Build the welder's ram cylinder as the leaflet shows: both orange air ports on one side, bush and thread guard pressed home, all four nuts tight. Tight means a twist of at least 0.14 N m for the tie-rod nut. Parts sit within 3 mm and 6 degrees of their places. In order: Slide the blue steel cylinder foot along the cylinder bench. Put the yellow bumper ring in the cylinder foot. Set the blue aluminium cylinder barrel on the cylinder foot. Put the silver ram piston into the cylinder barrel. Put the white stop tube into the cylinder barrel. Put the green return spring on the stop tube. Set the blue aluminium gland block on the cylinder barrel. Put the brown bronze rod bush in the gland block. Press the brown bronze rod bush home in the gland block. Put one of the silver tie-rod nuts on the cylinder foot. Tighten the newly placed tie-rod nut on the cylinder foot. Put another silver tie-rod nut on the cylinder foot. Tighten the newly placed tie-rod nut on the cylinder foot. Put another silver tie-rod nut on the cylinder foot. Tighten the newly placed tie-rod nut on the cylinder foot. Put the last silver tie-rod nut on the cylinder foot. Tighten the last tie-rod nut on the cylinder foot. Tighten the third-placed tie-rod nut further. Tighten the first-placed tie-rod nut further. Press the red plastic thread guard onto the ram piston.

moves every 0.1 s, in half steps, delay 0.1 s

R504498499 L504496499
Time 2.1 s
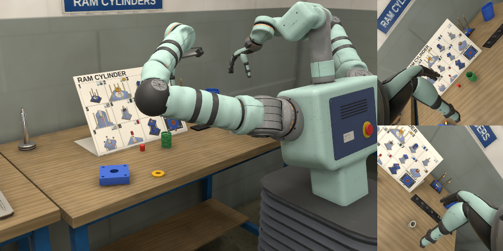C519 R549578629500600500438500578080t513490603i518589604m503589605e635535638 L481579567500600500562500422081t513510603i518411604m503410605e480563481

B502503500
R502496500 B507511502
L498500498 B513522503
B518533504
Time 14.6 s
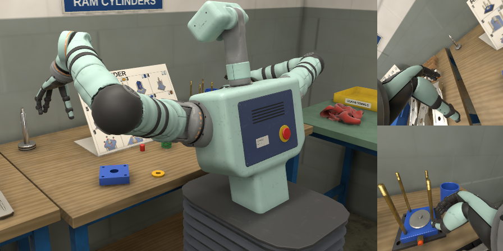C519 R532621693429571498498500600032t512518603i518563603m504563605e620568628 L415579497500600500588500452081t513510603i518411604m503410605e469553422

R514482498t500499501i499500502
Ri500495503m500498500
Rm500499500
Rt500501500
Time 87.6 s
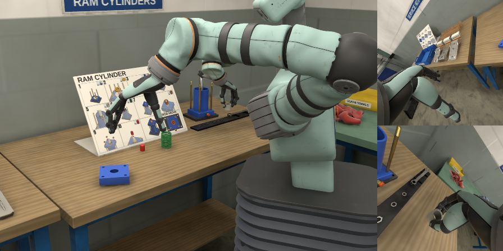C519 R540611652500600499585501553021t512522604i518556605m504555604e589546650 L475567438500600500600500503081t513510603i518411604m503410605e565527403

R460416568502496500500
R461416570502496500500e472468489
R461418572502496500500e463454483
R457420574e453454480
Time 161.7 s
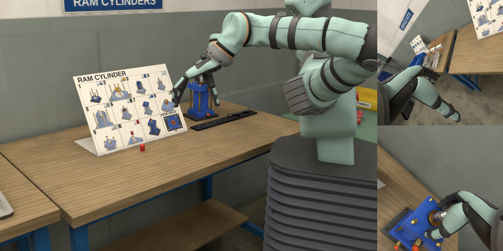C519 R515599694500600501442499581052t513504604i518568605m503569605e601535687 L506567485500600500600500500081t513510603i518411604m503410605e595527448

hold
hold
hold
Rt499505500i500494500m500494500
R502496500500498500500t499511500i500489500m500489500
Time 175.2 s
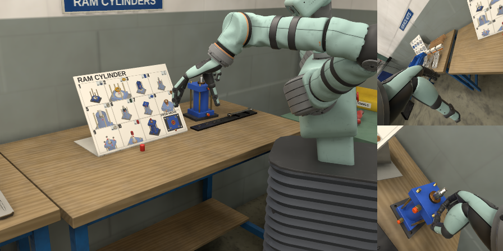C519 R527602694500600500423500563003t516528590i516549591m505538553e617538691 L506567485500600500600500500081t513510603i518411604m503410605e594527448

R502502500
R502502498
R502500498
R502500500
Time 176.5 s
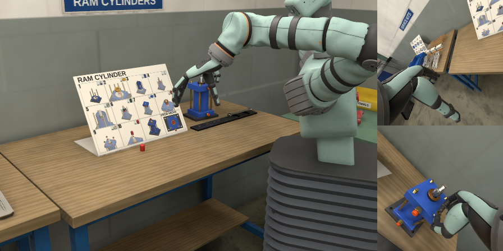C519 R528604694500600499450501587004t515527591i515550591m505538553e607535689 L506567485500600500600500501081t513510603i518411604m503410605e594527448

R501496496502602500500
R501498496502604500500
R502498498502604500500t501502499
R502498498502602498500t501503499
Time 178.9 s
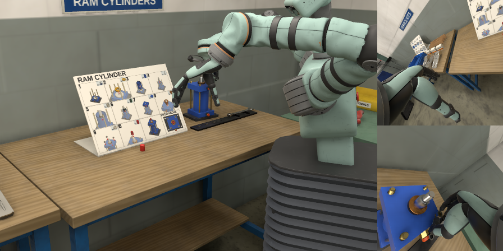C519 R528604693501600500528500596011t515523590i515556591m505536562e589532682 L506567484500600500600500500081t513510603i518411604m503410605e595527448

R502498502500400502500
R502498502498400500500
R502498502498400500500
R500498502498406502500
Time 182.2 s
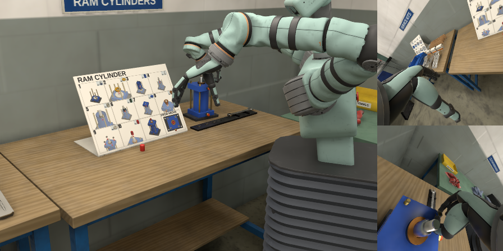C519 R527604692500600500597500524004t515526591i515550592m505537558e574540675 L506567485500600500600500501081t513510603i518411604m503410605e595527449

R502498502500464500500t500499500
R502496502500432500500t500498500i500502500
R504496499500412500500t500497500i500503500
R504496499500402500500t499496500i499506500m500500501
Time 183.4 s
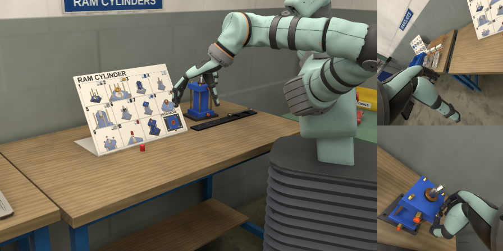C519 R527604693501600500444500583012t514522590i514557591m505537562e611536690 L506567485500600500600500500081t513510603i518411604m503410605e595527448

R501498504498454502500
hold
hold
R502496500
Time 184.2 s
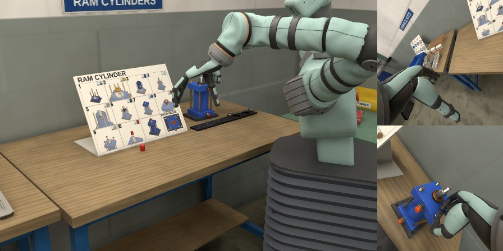C519 R527604693500600500421500561008t514525591i515554591m505537562e616538691 L506567485500600500600500500081t513510603i518411604m503410605e594527449

R504498499500504500500i500496500
R502498500500534500500t500501500
R502498498500570500500t500499500i500498500
R502498498500592500500t501504497i501494497m500500499
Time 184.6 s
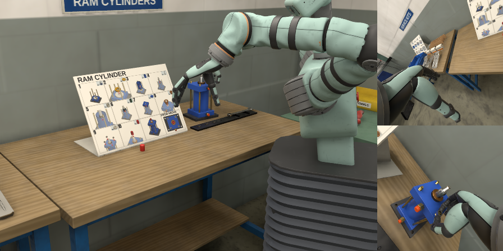C519 R527605693500600500432500574004t514527591i515551592m505537562e611536690 L506567485500600500600500501081t513510603i518411604m503410605e594527448

R502496498500602500500t502512493i503488493m500500497e414476471
R502496498502606500500t502515491i503486491
R502496498502606500500t502512494i501490494m500500497
R502496498502606500500t503512495i499491496m500500497
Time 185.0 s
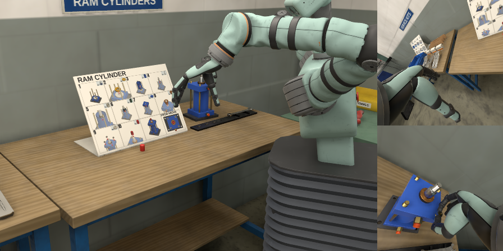C519 R528605693499600499503501600001t513528589i518547590m505537559e593533684 L506567485500600500600500501081t513510603i518411604m503410605e595527449

R502494498502606498500t503510496i500492497
R502496498500606498500t503509496i499493497m500500497
R500496498500606500500t503507497i496496498
R500498498500598500500t503505498i498497498m500500498
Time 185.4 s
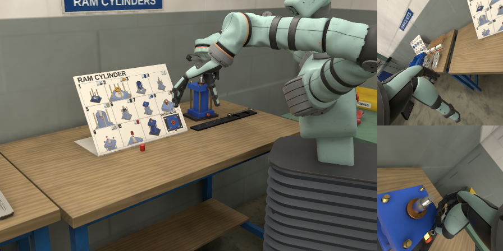C519 R527605693500600500574501567002t513528590i517548591m505537556e579536677 L506567484500600500600500501081t513510603i518411604m503410605e595527449

R502498498500582500500t503503498i499498499m500500498
R502496498500548500500t502502499i500499499m500501498
Rt501501499m500501500
R502498500502502500500m500500502
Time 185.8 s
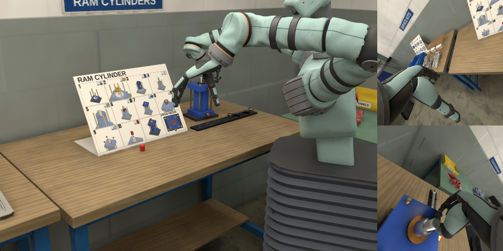C519 R527604692500600500597500524003t516528590i515550591m505537554e574540675 L506567485500600500600500500081t513510603i518411604m503410605e595527449

Rt500502499
Rt500504499i500497499
Rt500503499
Rt500501500i500499500m500500499
R504496499500492500500t500499500i500501500
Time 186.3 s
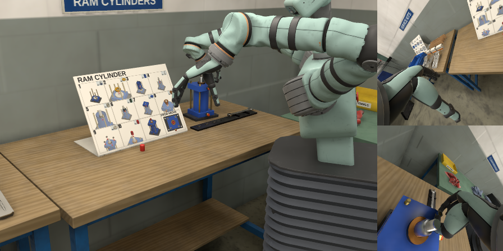C519 R527605692500600500597500523003t515528590i515550591m505537556e574540675 L506567485500600500600500501081t513510603i518411604m503410605e595527449

R504496501500464500500t500498500
R504498501500432500500t500497500i500502500
R504498501500412500500t500497500i499503500
R504496501500402500500t500496500i499504500
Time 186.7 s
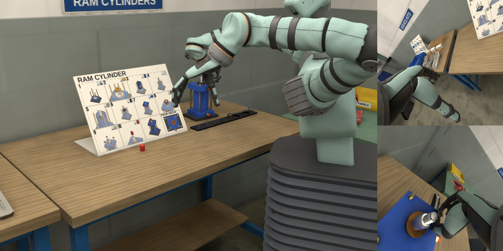C519 R527605693500600500582500557006t515525590i515551592m505537555e579535677 L506567485500600500600500500081t513510603i518411604m503410605e595527449

R502496502498398500500i500504500m500500501
R502498502498398500500i500503500m500500504
R502498502500398500500m500500505
R502496502500398500500m500500505
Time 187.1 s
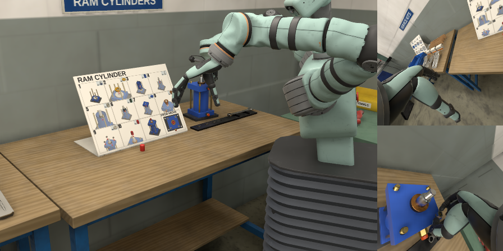C519 R527605693500600500518500598011t515522590i515556592m505537557e593532683 L506567484500600500600500500081t513510603i518411604m503410605e595527449

R502496502498400500500t499500500m500500504
R502498502498400502500
R502498502498408502500
R503496504498422502500
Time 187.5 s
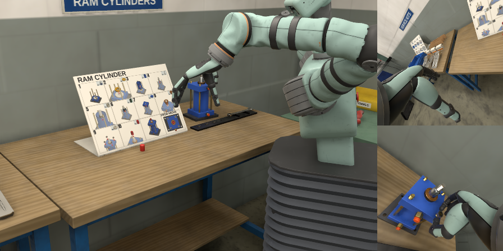C519 R527605693501600500444500583012t514522590i515556592m505537562e611536690 L506567485500600500600500500081t513510603i518411604m503410605e595527449

R501496504498454502500
R500498502500484502500
R500498500500498500500
hold
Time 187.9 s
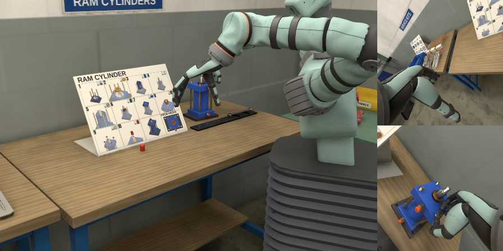C519 R527605693500600501422500563012t514522590i515556592m505537562e616538691 L506567485500600500600500500081t513510603i518411604m503410605e594527449

hold
R504496501498504500500t500503500i500497500
R504498501498506500500t500505500i500495500
R502498500
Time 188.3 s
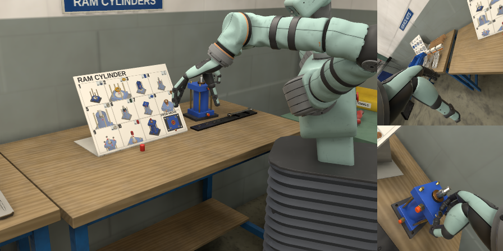C519 R527604693500600499424500564010t514523590i515555592m505537562e615538691 L506567485500600500600500500081t513510603i518411604m503410605e594527449

R502496498500508500500i500496500
R502496498500536500500
R502498498500566500500t500502500i500498500
R502498498502588500500t501500500i500499500
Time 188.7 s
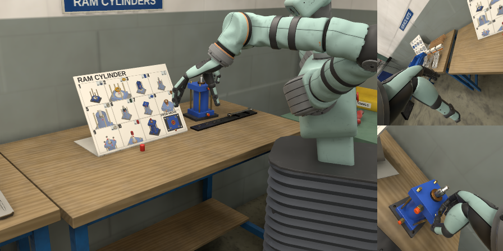C519 R527605693500600499438501578004t514527590i515551592m505537562e610536690 L506567485500600500600500501081t513510603i518411604m503410605e594527449

R502498498502600500500t501504497i501493496m500500499e414478471
R502496498502602500500t502511493i503487492m500500497
R502496498502602498500t502514492i503486491
R502496498500604498500t502511494i502490494m500500497
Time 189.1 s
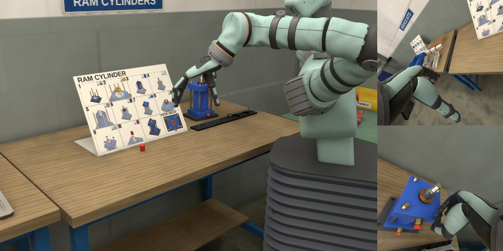C519 R527605693499600499507501600002t514528589i515548590m506537560e592533684 L506567485500600500600500501081t513510603i518411604m503410605e594527449

R502496498500604500500t502510496i502491496m500500497
R502496498502602500500t502508497i502492497
R502496498502600498500t502507497i501493497m500500497
R502496498500594500500t502506498i500494498
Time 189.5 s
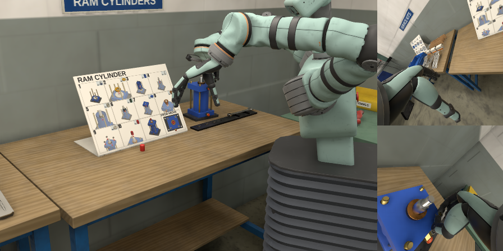C519 R527605693500600500575500566002t514528590i517548591m506537557e578536677 L506567484500600500600500501081t513510603i518411604m503410605e595527449

R500498498500582500500t502504498i499496498m500500498
R500498500500548500500t501502499i500497499m500500498
Rt501501499i500498498
Ri500498499m500500501
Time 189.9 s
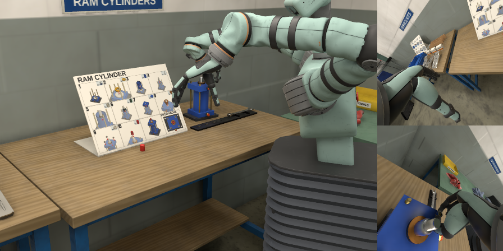C519 R527605692500600500597500523003t514527590i516549592m506537554e574540675 L506567485500600500600500500081t513510603i518411604m503410605e595527449

Rt501500500m500500502
R502498500i500499500
Rm500500499
R502496500500494500500t499500500i500501500
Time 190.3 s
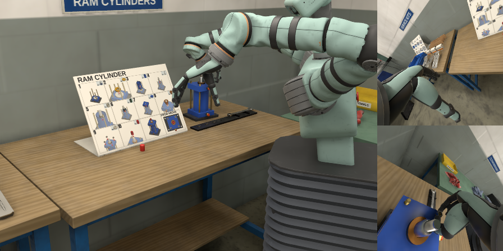C519 R527605692500600500597500524004t515526590i515550592m506537556e574540675 L506567485500600500600500500081t513510603i518411604m503410605e595527449

R502498500500464500500t500499500
R502498502500432500500t500498500i500502500
R504496501500412500500t500497500i500502500
R504496501500402500500t500496500i500506499m500500501
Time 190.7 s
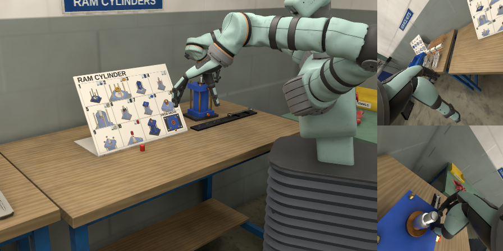C519 R527605693500600500583500556006t515525590i515551592m506537554e579536677 L506567485500600500600500500081t513510603i518411604m503410605e595527449

R504496501500398500500m500500504
R504498501500398500500t500499500m500500505
R502498502500400500500i499501500m500500505
R502498502498400500500m500500505
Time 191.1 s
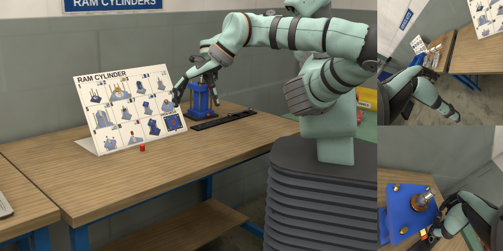C519 R527605693500600500518500598012t515522590i515557591m506537558e593532683 L506567484500600500600500500081t513510603i518411604m503410605e595527448

R502498502498398500500
R502496502498400502500
R503496504498408502500
R501498504498420502500
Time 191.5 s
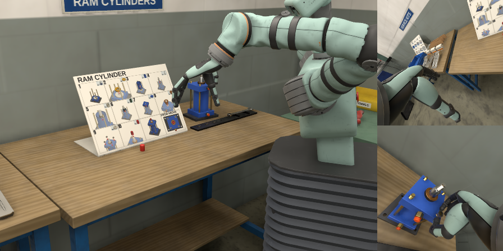C519 R527605693501600500445500583011t515523590i514557591m506537562e611536690 L506567485500600500600500500081t513510603i518411604m503410605e595527448

R500498502500452502500
hold
R502496502498500500500
hold
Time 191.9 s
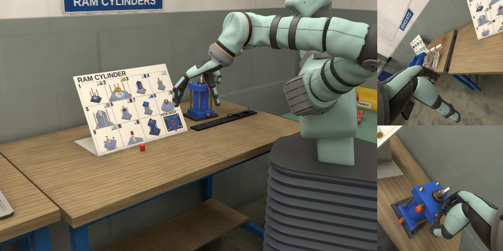C519 R527605693500600500422500563011t515523590i514557591m506537562e616538691 L506567485500600500600500501081t513510603i518411604m503410605e594527448

hold
R502498500500496500500t500502500i500497500
R502498500500490500500t500505500i500495500
hold
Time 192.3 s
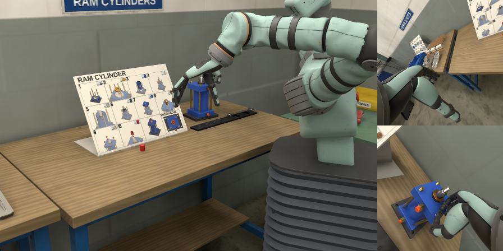C519 R527605693500600500421500561010t515523590i514555591m506537562e616538691 L506567485500600500600500500081t513510603i518411604m503410605e594527448

R502496500500506500500i500496500
R502498500500536500500i500497500
R504498497500570500500t500497500i500499500
R502498498500590500500t500502498i501495497m500500499
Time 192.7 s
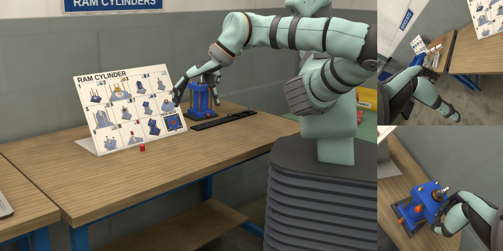C519 R527605693500600499433500574004t514527590i515551592m506537562e611537690 L506567485500600500600500501081t513510603i518411604m503410605e594527448

R502498498500602500500t501510494i502489493m500500497e412476471
R502496498502606500500t502517491i503485490
R501494496502606498500t503515493i503487493m500500497
R503496496502606498500i502488494m500500497
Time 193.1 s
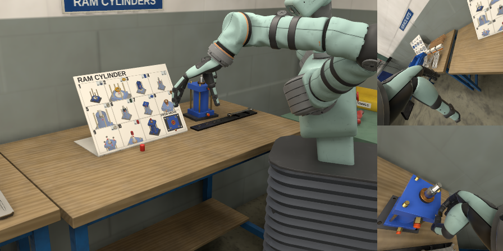C519 R527605693499600499503501600001t514528589i516548589m506537559e593533684 L506567485500600500600500501081t513510603i518411604m503410605e594527448

R502496498502608500500t503512495i502490496
R502496498500608500500t503511495i502491496m500500497
R502498498500604498500t503509496i501493497
R502498498500596498500t502506497i500495498m500500497
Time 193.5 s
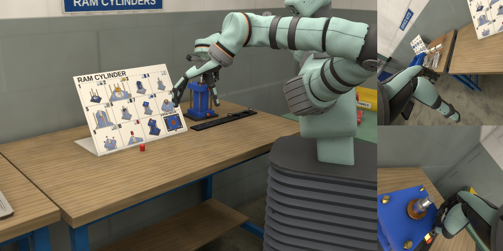C519 R527605693499600500575501567001t513528590i517548591m506537556e579536677 L506567484500600500600500501081t513510603i518411604m503410605e595527448

R500498498500584500500t502504498i498497498
R502498500502550500500t502502499i499498499
Rt502501499i500498499m500501499
R502498500500502500500t502501500i500499500m500501501
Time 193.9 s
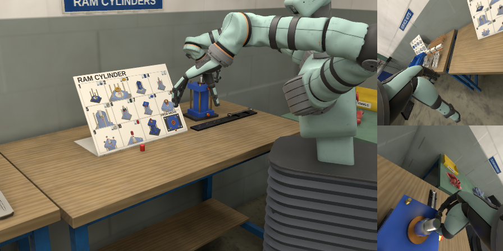C519 R527605692500600500597500523003t514527590i515549591m506537554e574540675 L506567485500600500600500500081t513510603i518411604m503410605e595527448

Rm500500502
hold
R502498500m500499502
hold
Rt500501500i500499500
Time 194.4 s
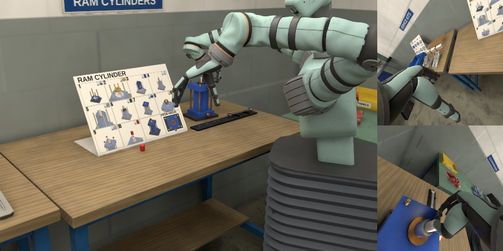C519 R527605692500600500597500523003t515527590i515549592m506536556e574540675 L506567485500600500600500500081t513510603i518411604m503410605e595527448

Rt499500500i500499500m500501499
R502498500500480500500t500499500i500501500
R504498499500446500500t500498500i500502500
R504498499500420500500t501497500i500503500
R504496501500406500500t500496501i500503500
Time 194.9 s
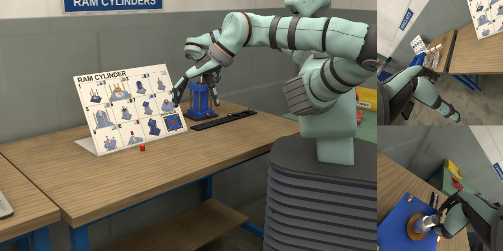C519 R527605692500600500587500549006t515526590i515551592m506537555e578536677 L506567485500600500600500500081t513510603i518411604m503410605e595527448

R504496501500400500500t499496500i499504500
R502496502500398500500t499498500i499504500m500499502
R503498504498398500500m500499504
R503498504498398500500m500500505
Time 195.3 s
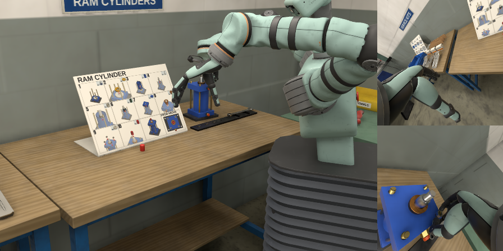C519 R527605693500600500528500596012t515522591i514556592m506537556e591532683 L506567484500600500600500500081t513510603i518411604m503410605e595527448

R502498502498400502500m500500505
R502498502498400502500
R502498502498404500500
R502496502500412500500
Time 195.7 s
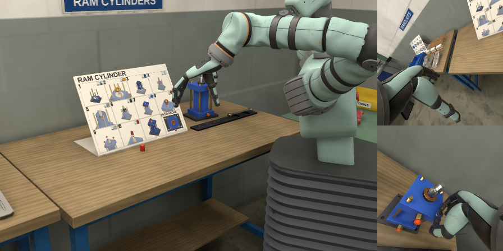C519 R527605693501600500452500588012t514522591i514556592m506537562e609535689 L506567485500600500600500500081t513510603i518411604m503410605e595527448

R501496504500436502500
R501498504498470502500
hold
hold
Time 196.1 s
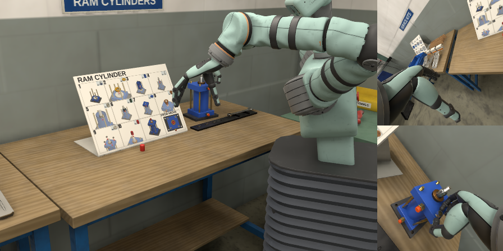C519 R527605693500600500423500563012t514522591i514556592m506537562e615537691 L506567485500600500600500501081t513510603i518411604m503410605e594527448

R502496500500516500500t500503500i500497500
R504496501500528500500t500505500i500495500
R502496500500520502500i501495500
R502498500500512500500i500496500
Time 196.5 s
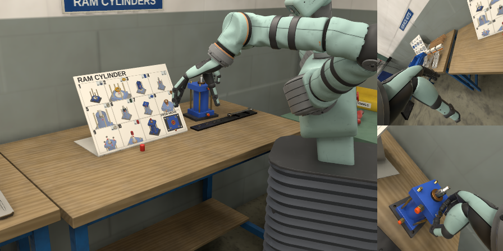C519 R527605693500600500431500572007t514525591i515553592m506537562e613537691 L506567485500600500600500500081t513510603i518411604m503410605e594527448

R504498499500534500500i500497500
R502498500500564500500t500501500
R502498498500582500500t501500499i501496498
R501498496500592500500t501508495i502490494m500500498
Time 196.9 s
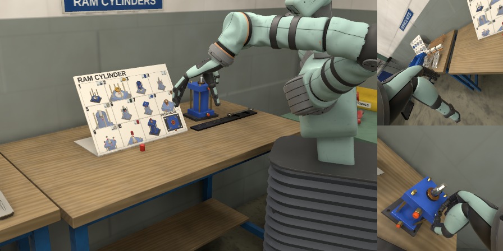C519 R527605693500600499459500591004t514526591i515550592m506537562e604535688 L506567485500600500600500501081t513510603i518411604m503410605e594527448

R502496498500596498500t502514492i503486491m500500497e415484465
R502496498502598498500t502512494i502489494
R501496496502598500500t502511495m500500497
R501496496500596500500t502509496i501493497m500500497
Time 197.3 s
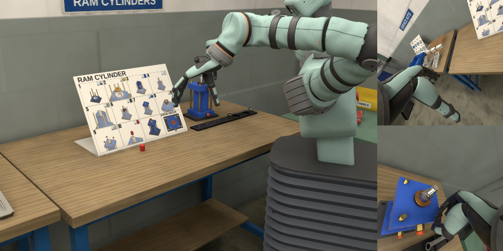C519 R528605693500600500531500595002t514528590i516547590m506537559e587533681 L506567485500600500600500501081t513510603i518411604m503410605e595527448

R502496498500596498500t502507497i501494498
R502496498500596498500t502505497i501495498m500500497
R500496498502588500500t502504498i501497499
R500498498502576500500t501503499i500497499m500500498
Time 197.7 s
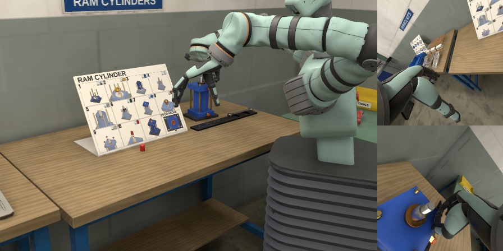C519 R527605692500600500586500550003t514527590i515548591m506537556e576538676 L506567485500600500600500500081t513510603i518411604m503410605e595527448

R502498500500544500500t501502499i500498499m500501499
R502498500498514500500t501501499i500498499m500501500
R502498500i500499499m500500502
Rt501500500m500499503
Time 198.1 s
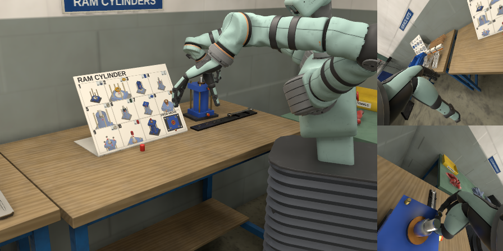C519 R527605692500600500597500525004t515527590i515549592m506538554e574540675 L506567485500600500600500500081t513510603i518411604m503410605e595527448

Ri500499500
Ri500499500m500500499
R502498500500494500500t499500500i500500501m500501498
R502498502500464500500t500499500i500501500
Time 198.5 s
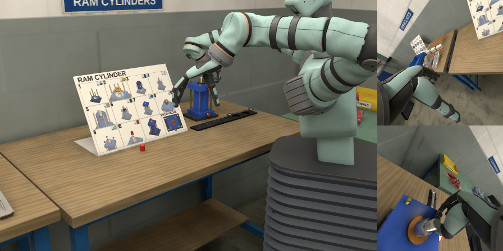C519 R527605692500600500597500526004t515526590i515550592m506537556e574539675 L506567485500600500600500500081t513510603i518411604m503410605e595527448

R502498502500432500500t500498500i500502500
R504498501500412500500t500497500i500503500
R504498501500402500500t499496500i499506500m500500501
R502496502500398502500t500498500i499507499m500499504
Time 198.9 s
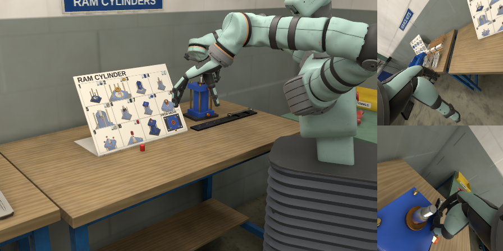C519 R527605693500600500569500572008t515524590i515552592m506537555e582534678 L506567484500600500600500500081t513510603i518411604m503410605e595527448

R502496502498398502500t500499500m500500505
R502498502498398500500i500502500m499500505
R502498502500398500500i500499500m499500504
R502496502500400500500
